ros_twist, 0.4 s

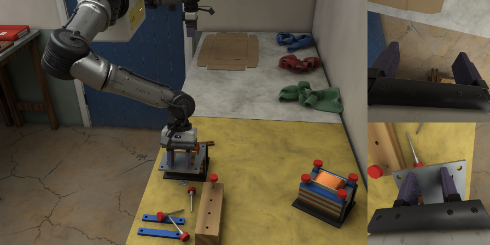R 334 -602 115, -1 -29 -96, -100 3 0, 39. L 262 364 179, 0 0 -100, 0 -100 0, 94. Base. Camera 488 -1437 793, -13 83 -54, 99 13 -4

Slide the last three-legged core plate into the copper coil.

right_twist: {linear: {x: -0.010, y: -0.001, z: -0.049}, angular: {x: 0.00, y: 0.00, z: 0.00}}
right_gripper: {position: 0.030}
left_twist: {linear: {x: 0.000, y: 0.000, z: 0.000}, angular: {x: 0.00, y: 0.00, z: 0.00}}
left_gripper: {position: 0.094}
cmd_vel: {linear: {x: 0.000, y: 0.000}, angular: {z: 0.000}}
